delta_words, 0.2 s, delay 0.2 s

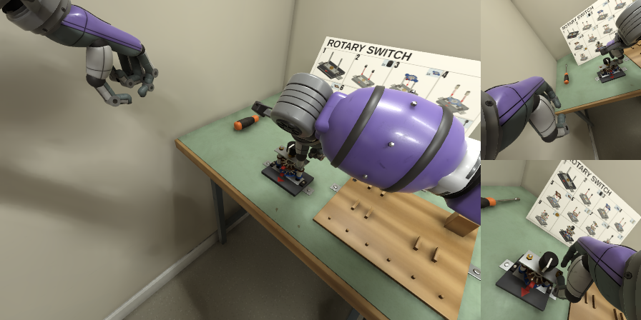R 159 328 357, 4 100 3, 73 -5 68, 10, tips 15 29 107, 18 64 108, 6 44 74, -10 40 65. L -179 158 326, 0 100 0, -49 0 -87, 7, tips 18 -31 107, 18 -63 108, 6 -43 74, -10 -40 66. Base. Head 25 42. Camera 393, 0 67 74, 100 0 0

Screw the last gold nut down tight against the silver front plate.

R left 19 down 1 away 1 tipaway 0 close 1t502501500i500500500m500500500r500500500 L down 1 away 1 tipaway 0 close 1t500500500i500499500m500500500r500500500 B500500500
